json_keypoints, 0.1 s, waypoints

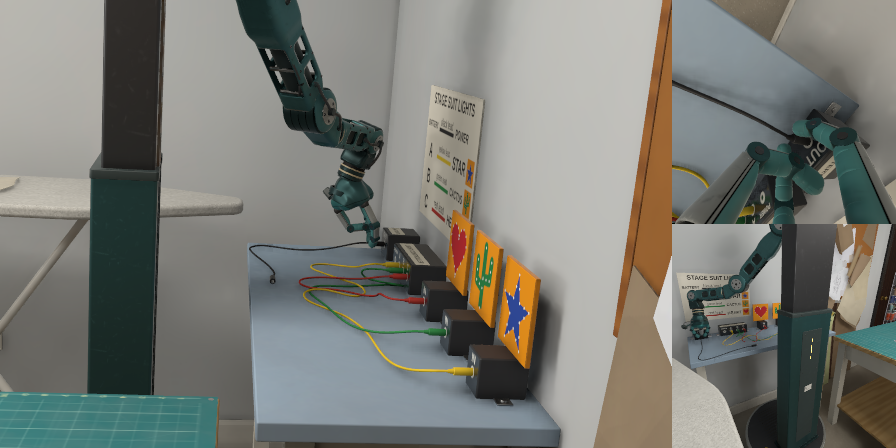R 400 369 35, 38 -2 -93, 93 -5 38, 30, tips 0 29 104, 18 11 152, -18 10 151. Base. Camera -31 -1554 491, 18 96 -21, 98 -17 7
{"arm": {"points": [355.1, 371.5, 145.9, 376.8, 370.6, 25.2, 423.5, 367.9, 44.2], "thumb": [0.0, 29.3, 103.9], "index": [18.2, 10.5, 152.1], "middle": [-17.5, 10.1, 151.2]}, "base": [0.0, 0.0, 0.000]}

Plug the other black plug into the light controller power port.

{"arm": {"points": [355.9, 372.2, 145.8, 377.2, 370.7, 25.1, 423.3, 368.4, 43.5], "thumb": [0.0, 29.3, 105.9], "index": [17.6, 9.9, 152.0], "middle": [-16.8, 10.3, 152.8]}, "base": [0.3, 0.0, -0.001]}
